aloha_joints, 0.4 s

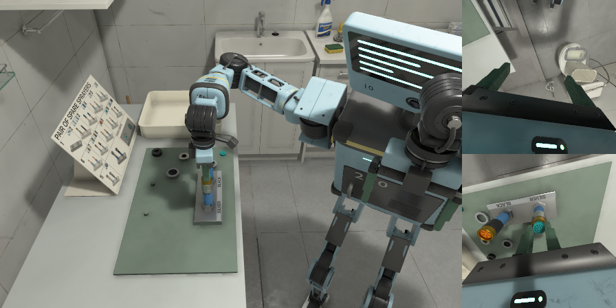R joints 89 107 -56 126 101 -91 76, 306 -493 181, -1 0 -100, 82 58 0, 23. L joints 150 10 -76 76 119 -115 76, 431 23 450, 0 0 -100, 0 100 0, 110. Torso joints 399. Base. Camera 931 -19 912, -65 -40 -64, -52 85 0
[2.621, 0.176, -1.325, 1.322, 2.080, -2.003, 1.331, 1.00, 1.546, 1.860, -0.969, 2.191, 1.756, -1.591, 1.329, 0.21, 0.399, 0.000, 0.000, 0.000]

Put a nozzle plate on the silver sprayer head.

[2.621, 0.177, -1.325, 1.322, 2.081, -2.003, 1.332, 1.00, 1.543, 1.857, -0.973, 2.189, 1.752, -1.586, 1.329, 0.19, 0.399, 0.000, 0.000, 0.000]
